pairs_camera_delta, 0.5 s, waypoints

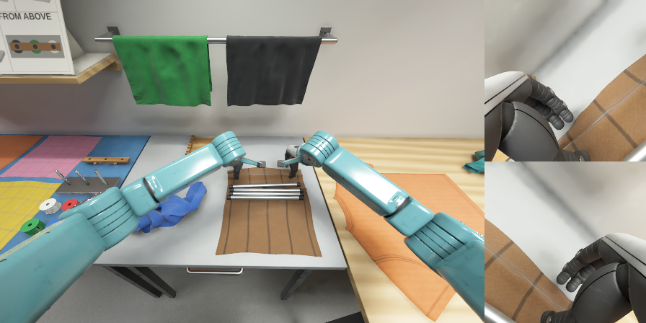R 169 30 665, 0 69 72, 1 -72 69, 37, tips 16 22 124, 21 73 125, 4 74 125. L -18 33 665, 0 70 72, -1 72 -70, 39, tips 15 -21 124, 21 -74 125, 4 -76 125. Base. Head 0 45. Camera 1289, 0 -71 -71

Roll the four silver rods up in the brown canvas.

R: position x=+0 y=+12 z=+16 rotation rx=+0.1 ry=+0.0 rz=+0.0 grip=+1 thumb thumb_x=+0 thumb_y=-2 thumb_z=+0 index index_x=+0 index_y=+0 index_z=+0 middle middle_x=+0 middle_y=-1 middle_z=+0 | L: position x=+0 y=+11 z=+16 rotation rx=+0.1 ry=+0.0 rz=+0.0 grip=+1 thumb thumb_x=+0 thumb_y=+2 thumb_z=+0 index index_x=+1 index_y=+0 index_z=+0 middle middle_x=+0 middle_y=+0 middle_z=+0 | head pan=+0.1 tilt=+0.0
